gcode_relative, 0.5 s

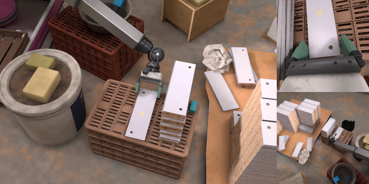R 383 972 293, 81 -7 -58, -9 -100 0, 94. Camera 1223 1069 1455, -58 -10 -81, -17 99 0

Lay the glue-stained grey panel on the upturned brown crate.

G91 G1 X-28.8 Y-6.4 Z49.8 A1.0 B-0.4 C0.1 S94.0
